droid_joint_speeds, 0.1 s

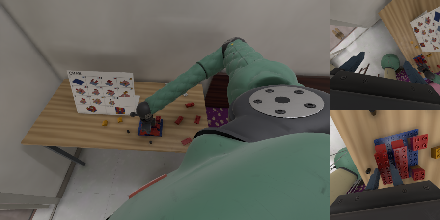R joints 63 55 -107 125 52 -69 32, 487 -221 781, 0 0 -100, 74 -67 0, 31. L joints 109 57 -95 107 103 -98 50, 733 324 1315, 0 0 -100, 0 -100 0, 110. Torso joints 803. Head -39 54. Camera 119 -45 1551, 45 -37 -82, -63 -78 1

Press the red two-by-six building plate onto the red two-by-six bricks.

[-0.05, -0.03, -0.01, -0.08, -0.03, 0.05, -0.02, 0.99, 0.00, -0.01, 0.00, -0.01, 0.00, 0.00, 0.00, 0.00, -0.001, 0.00, 0.00]
